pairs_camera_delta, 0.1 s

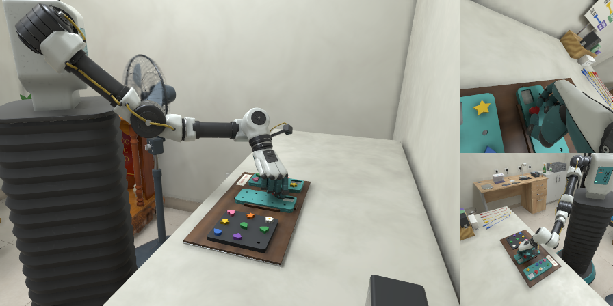R 129 125 934, 0 94 33, 39 31 -87, 7, tips 18 31 107, 18 62 108, 6 45 66, -10 41 59, -21 41 53. Base. Camera 452, 0 -94 -33

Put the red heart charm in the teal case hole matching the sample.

position x=+0 y=+3 z=+1 grip=-4 thumb thumb_x=+0 thumb_y=+1 thumb_z=-1 index index_x=+1 index_y=-3 index_z=-1 middle middle_x=+0 middle_y=-1 middle_z=+1 ring ring_x=+0 ring_y=+0 ring_z=+0 little little_x=+0 little_y=+0 little_z=+0 | base forward=+0 left=+0 turn_left=+0.0
